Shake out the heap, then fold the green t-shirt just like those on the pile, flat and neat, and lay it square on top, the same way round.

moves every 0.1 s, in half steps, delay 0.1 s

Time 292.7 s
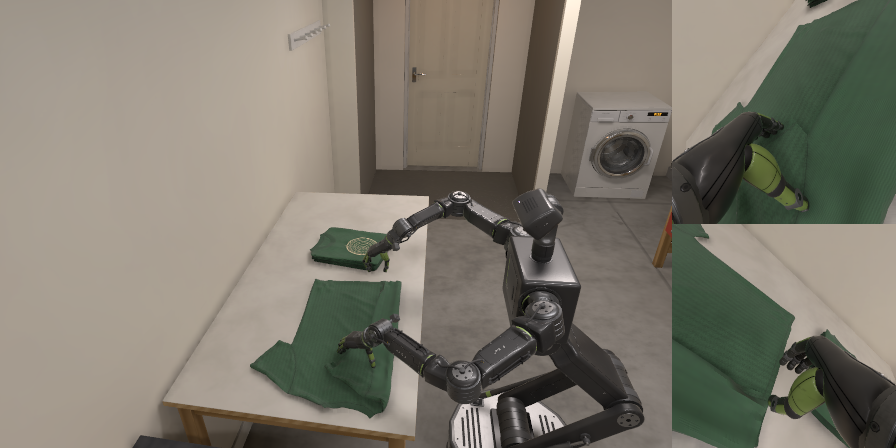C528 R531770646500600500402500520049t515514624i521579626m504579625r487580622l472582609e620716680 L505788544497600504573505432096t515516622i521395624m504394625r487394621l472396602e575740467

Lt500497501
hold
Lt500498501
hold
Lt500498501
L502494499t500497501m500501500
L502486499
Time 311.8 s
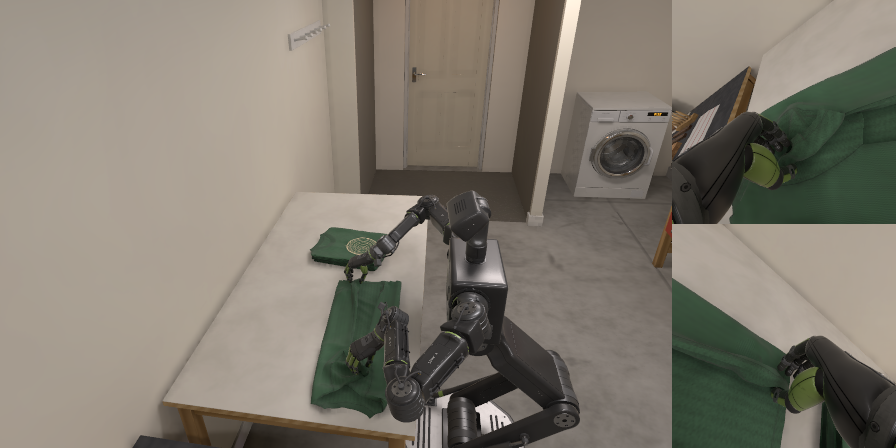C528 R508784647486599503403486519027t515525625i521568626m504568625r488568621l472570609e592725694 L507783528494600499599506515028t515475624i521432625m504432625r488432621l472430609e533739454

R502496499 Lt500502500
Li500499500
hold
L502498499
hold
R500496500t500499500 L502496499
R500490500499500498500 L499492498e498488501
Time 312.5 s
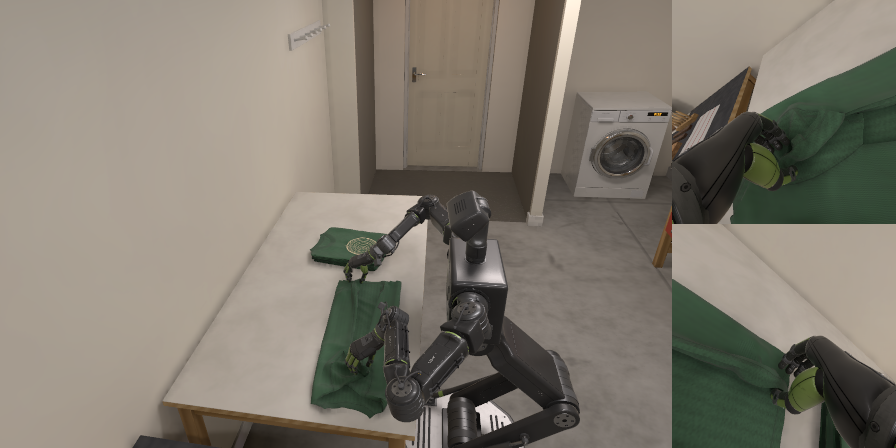C528 R508784647486599503403486519033t515523625i521571625m504571625r488571621l472573609e592725694 L507782528494600499599506515033t515477624i521429625m504429625r488429621l472427609e533739454

R501484497499500496500m500501500r500501500l500501500 L497486499499500498500t500501500i500499500m500499500r500499500l500499500
R501476497500500494500 L496478500500500496500
R499470498499500492500t500499500i500501500 L492472501500502494500r500499500
R497470499498500490500 L485470501500502494500
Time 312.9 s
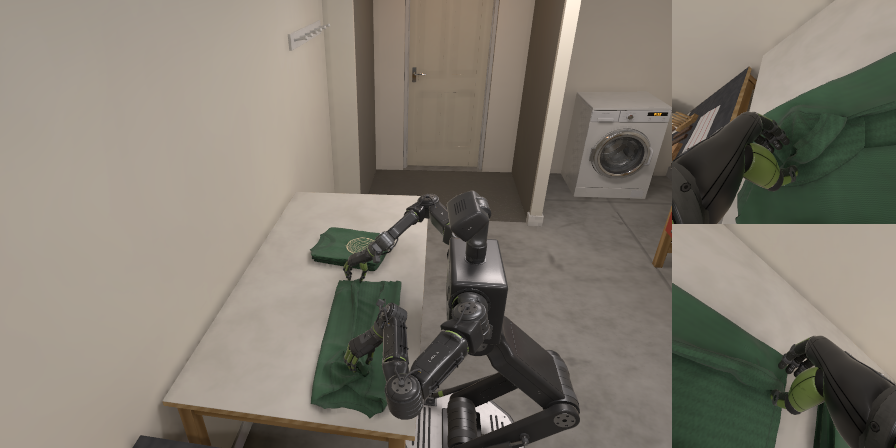C528 R508780647490599502402490519034t515523625i521571625m504572625r487572621l472574609e592724694 L506779528496600499599504515034t515478624i521429625m504428625r487428622l472426609e533736454

R494472496498500488500 L482470505502502493500
R491474493498500488500 L478472509502502495500
R487476490498500488500 L473476513500502496500
R482482488498500490500 L472480515500502494500
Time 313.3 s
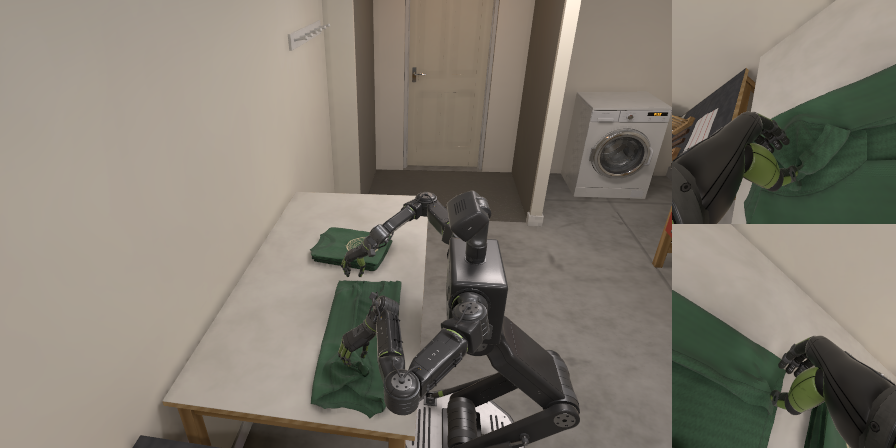C528 R506775646498600500402498519035t514522625i521572625m504572625r487572621l472574609e588721693 L501773529501600500599499513034t515478624i521428625m504428625r487428622l472426609e531733455

R482486488499500492500 L473484515
R487490490500500494500 L479490512501502497500
R491494493499500496500 L487494509501500497500
R496496495 L496496506
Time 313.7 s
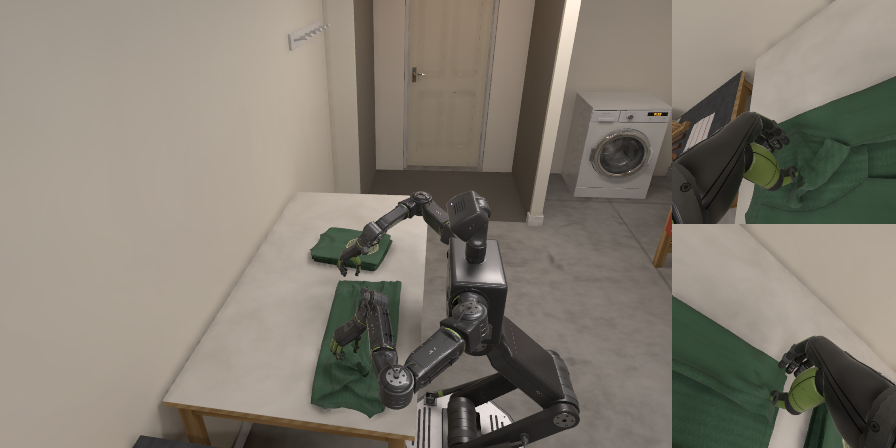C528 R503773644505600499402505519035t514522625i521572625m504572625r487572621l472574609e582719691 L496770532505600500599495512034t515478624i521428625m504428625r487428622l472426609e528732459

hold
hold
L496500501500498500500
L491502504500494500500t500499500r500502500l500502500
L486506508501490502500t500494499i500502500m500501500
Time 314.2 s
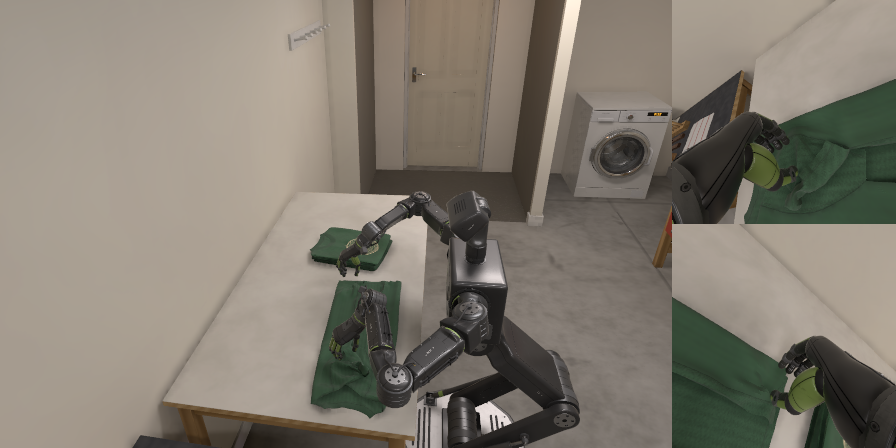C528 R502773644505600499402505520035t514522625i521572625m504572625r487572621l472574609e581719690 L495770533505600500599495513034t515478624i521428625m504428625r487428622l472426609e527732460

L483508511501486502500t500497500i500504500m500504500r500503500l500503500
L479514512500482500500t501491498i500504499m500503499
L479518512500480500500t500498500i500504500m500504500r500503500l500503500
L484522508500480500500t500493498i500504499m500502499
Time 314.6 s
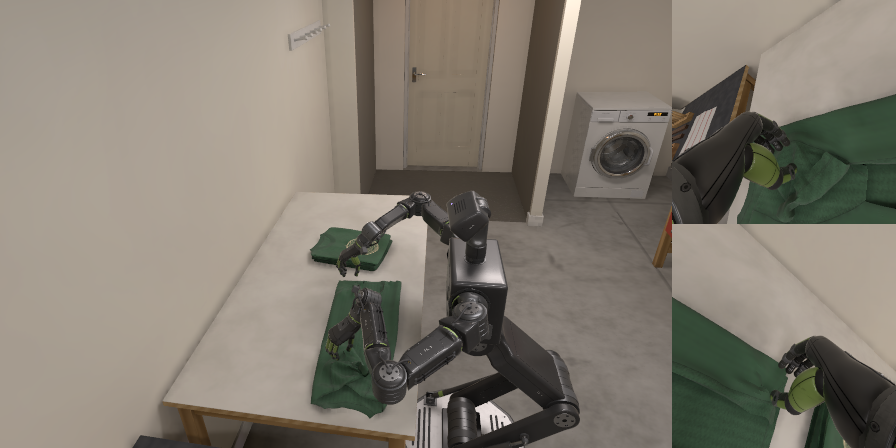C528 R502773644505600499402505520035t514522625i521572625m504572625r487572621l472574609e581719690 L491773536505600501597495523026t515473624i521432625m504431625r488431621l472429609e524734465

L488524507501480502500t499501501i500502501m500503501r500503500l500503500
L493526503501482502500t500495499i500502500m500501500e492510514
L498528501501488502500t500503502i500500501m500501501e497508508
L502530499500494500500t501493499i500504499m500502499
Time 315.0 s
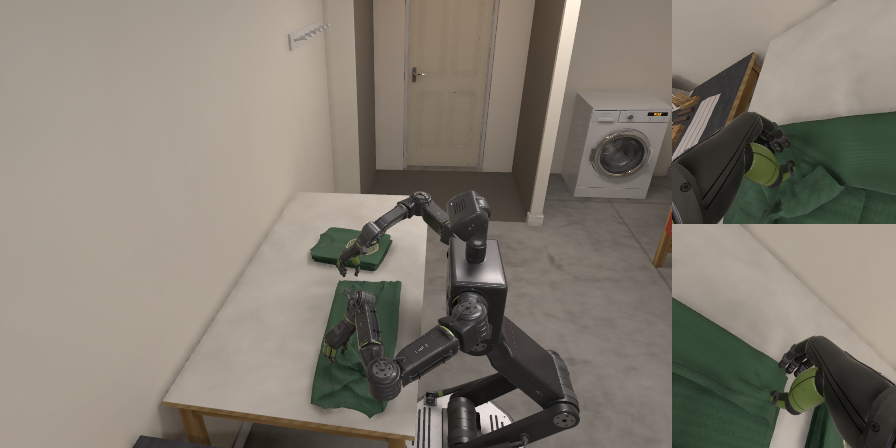C528 R502773644505600499402505520035t514522625i521572625m504572625r487572621l472574609e581719690 L488778537505600502593495537020t515469623i521435625m504434625r488434621l472432609e521737470

L502530499t500503501i500499500m500501500
L502524499i500499500
L502516499t499505501
hold
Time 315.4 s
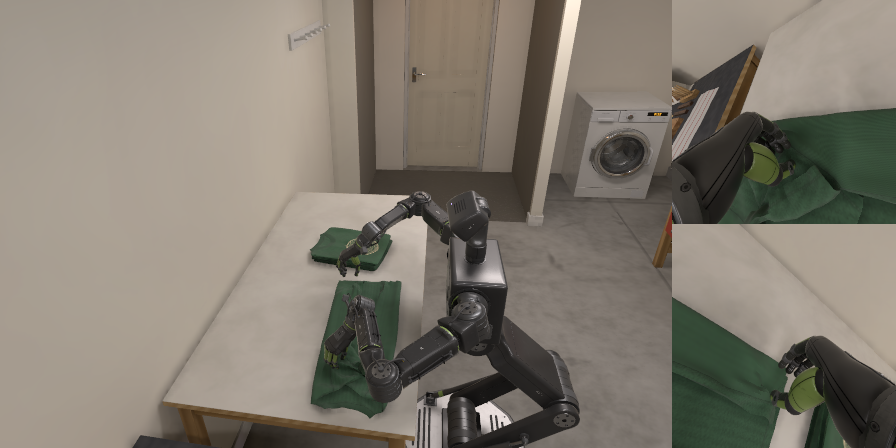C528 R502773644505600499402505520035t514522625i521572625m504572625r487572621l472574609e581719690 L488785537505600502592495540019t515469624i521436625m504435625r488434621l472432609e521739470

L501500497
hold
L502498499
hold
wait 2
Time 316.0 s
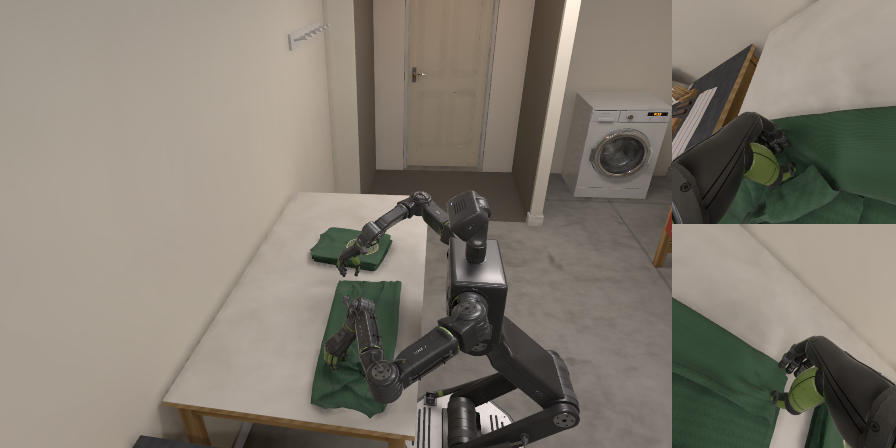C528 R502773644505600499402505520035t514522625i521572625m504572625r487572621l472574609e581719690 L488786537505600502592495540021t515471625i521435625m504435625r488434621l472432609e522740470

hold
L502500499
hold
L502500499
L502500499
L502502499
hold
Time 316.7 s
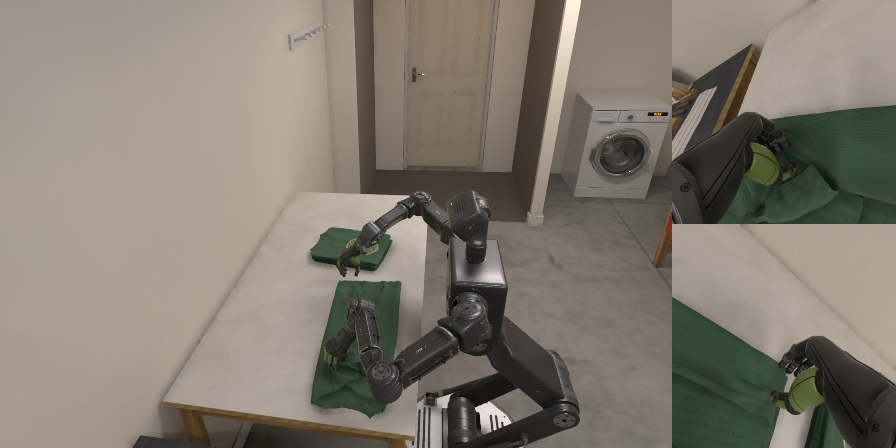C528 R502773644505600499402505520035t514522625i521572625m504572625r487572621l472574609e581719690 L488786537505600502592495540021t515471625i521435625m504435625r488434621l472432609e522740470

Lt500503500i500497500m500497500r500497500l500497500
L504500499
L506500500t500503500i500497500m500497500r500497500
L507500502t500504500i500496500m500496500r500496500l500496500
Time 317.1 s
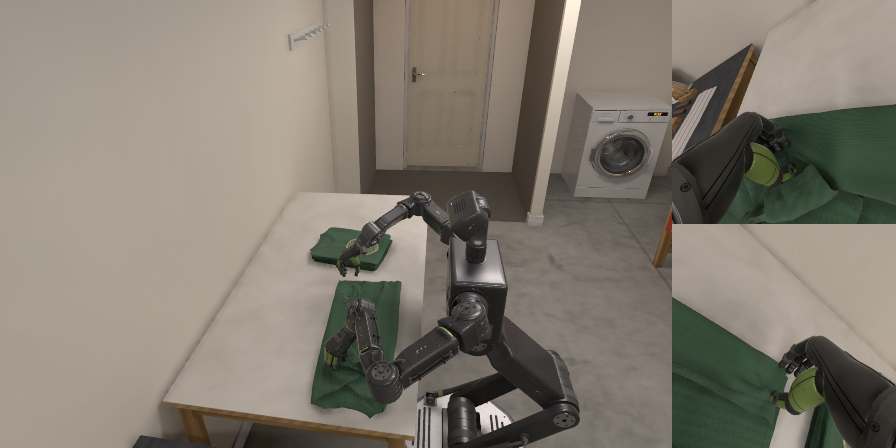C528 R502773644505600499402505520035t514522625i521572625m504572625r487572621l472574609e581719690 L488787537505600502592495540025t515473625i521433625m504433625r488432621l472430609e522741470

L508500503r500497500l500497500
L507500502t500506500i500495500m500494500r500495500l500495500
L507500502t500503500i500497500m500497500r500497500l500497500
L507500502t500506500i500493500m500494500r500494500l500494500
